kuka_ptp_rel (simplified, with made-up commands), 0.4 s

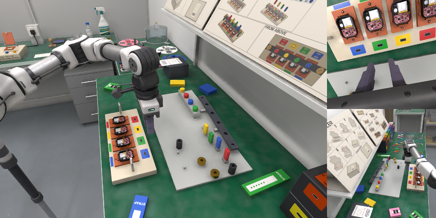R joints -44 97 80 110 80 97 114, 694 -88 80, 0 -1 -100, 1 100 -1, 31. Torso joints 573. Base. Camera 601 -566 506, 23 77 -59, 95 -30 -2

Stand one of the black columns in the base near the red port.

PTP_REL {A1 10.38, A2 -0.16, A3 3.16, A4 -14.37, A5 2.50, A6 -1.02, A7 4.40}
